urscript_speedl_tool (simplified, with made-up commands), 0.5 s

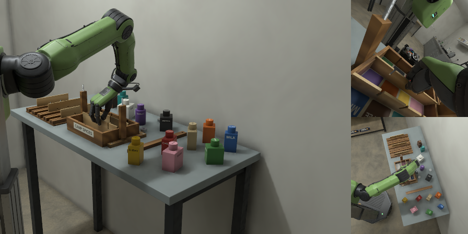R -285 500 1418, -17 98 7, -72 -7 -69, 0, tips 14 42 124, 24 53 125, 5 54 124, -10 43 56. Base. Camera 557, 1 32 95, 100 -4 0

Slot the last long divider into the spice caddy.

speedl(in_tool([-0.004, 0.000, -0.017, -0.02, -0.01, 0.00]), a=5)
rq_move(239)
set_thumb([-0.010, -0.083, 0.043])
set_index([0.011, 0.047, 0.019])
set_middle([0.000, 0.043, 0.023])
set_ring([0.000, 0.000, 0.000])
set_base([0.000, 0.000, 0.000])
